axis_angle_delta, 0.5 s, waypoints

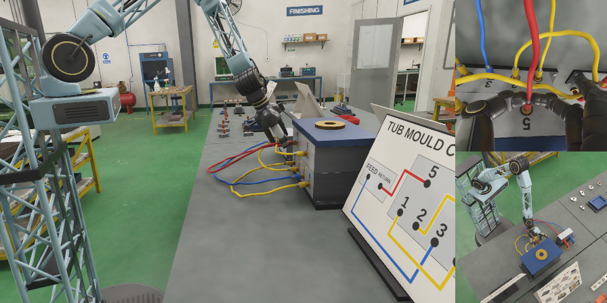R 756 -42 144, 47 -6 -88, 23 97 6, 3, tips 0 -18 157, 30 95 176, 0 8 159, -30 99 175. Camera 259 -1000 457, 26 92 -30, 96 -29 -5

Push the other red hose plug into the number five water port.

position: 0.8 -0.5 0.0; rotation: 0.56 0.37 -0.74 0.5; gripper: 0.0; thumb: 0.0 2.2 -1.4; index: 0.0 0.1 0.0; middle: 0.0 -3.3 -2.6; ring: 0.0 0.0 0.0
